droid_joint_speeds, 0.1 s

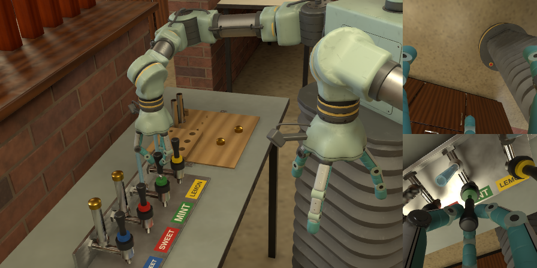R joints 82 55 -88 104 -129 104 33, 483 -313 171, 0 0 -100, -95 31 0, 17, tips 0 -17 146, 13 8 146, -14 8 146. L joints 102 48 -79 121 -119 128 -60, 399 214 354, 0 0 -100, 0 -100 0, 142, tips 0 82 147, 71 -41 147, -71 -41 147. Torso joints 462. Base. Camera 862 664 849, -40 -76 -51, -87 50 -6

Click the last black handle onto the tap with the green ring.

[-0.02, 0.01, 0.00, 0.02, -0.01, -0.01, 0.02, 0.99, 0.000, 0.041, -0.020, -0.044, -0.019, -0.031, 0.052, -0.045, -0.039, 0.00, 0.00, 0.00, 0.00, 0.00, 0.00, 0.00, 0.00, 0.000, 0.000, 0.000, 0.000, 0.000, 0.000, 0.000, 0.000, 0.000, 0.000, 0.000, 0.000, 0.00]
